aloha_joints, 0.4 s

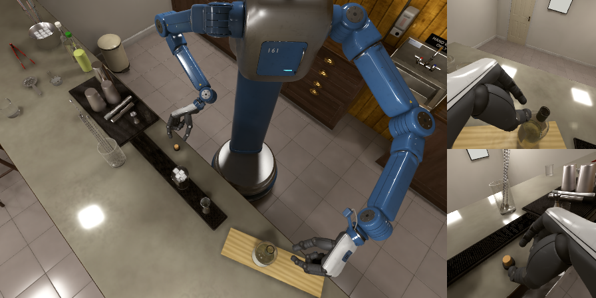R joints -56 36 -12 134 -51 -82 165, 276 -471 56, 71 -16 -68, -18 -98 4, 33, tips 21 29 176, 21 104 178, 9 62 105, -14 57 94, -30 56 85. L joints 67 33 -73 73 101 -37 23, 895 34 285, -18 -71 -68, -97 24 0, 2, tips 21 -49 176, 23 -84 178, 9 -62 106, -14 -57 94, -30 -55 85. Torso joints 784. Camera 1013 -256 1267, -48 2 -88, 0 100 3
[1.170, 0.583, -1.269, 1.268, 1.769, -0.647, 0.402, 0.02, 0.021, -0.049, 0.176, 0.023, -0.084, 0.178, 0.009, -0.062, 0.106, -0.014, -0.057, 0.094, -0.030, -0.055, 0.085, -0.979, 0.632, -0.205, 2.341, -0.883, -1.425, 2.888, 0.24, 0.021, 0.029, 0.176, 0.021, 0.104, 0.178, 0.009, 0.062, 0.105, -0.014, 0.057, 0.094, -0.030, 0.056, 0.085, 0.784]

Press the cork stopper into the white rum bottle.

[1.170, 0.585, -1.269, 1.271, 1.768, -0.646, 0.403, 0.02, 0.021, -0.048, 0.177, 0.022, -0.085, 0.179, 0.009, -0.062, 0.106, -0.014, -0.057, 0.094, -0.029, -0.055, 0.085, -0.869, 0.613, -0.221, 2.252, -0.846, -1.399, 2.862, 0.24, 0.021, 0.029, 0.177, 0.021, 0.104, 0.178, 0.009, 0.062, 0.106, -0.014, 0.058, 0.094, -0.030, 0.056, 0.085, 0.784]
